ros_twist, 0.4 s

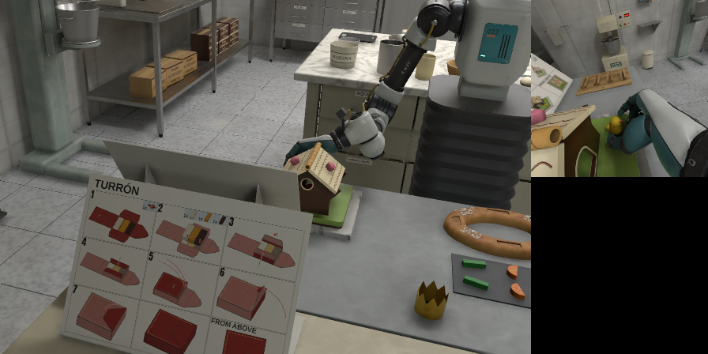R 420 -483 61, 69 -27 -67, -36 -93 -1, 27, tips 15 18 124, 15 76 125, 6 43 73, -10 40 63, -22 39 58. Base. Camera 1727 -213 730, -86 -23 -46, -29 96 5

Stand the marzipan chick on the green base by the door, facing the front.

twist: {linear: {x: -0.077, y: 0.044, z: 0.113}, angular: {x: 0.00, y: 0.00, z: 0.00}}
gripper: {position: 0.030}
thumb: {thumb_x: 0.000, thumb_y: -0.014, thumb_z: 0.000}
index: {index_x: 0.000, index_y: 0.015, index_z: 0.001}
middle: {middle_x: 0.000, middle_y: 0.000, middle_z: 0.000}
ring: {ring_x: 0.000, ring_y: 0.000, ring_z: 0.006}
little: {little_x: -0.001, little_y: -0.001, little_z: 0.003}
cmd_vel: {linear: {x: 0.000, y: 0.000}, angular: {z: 0.000}}
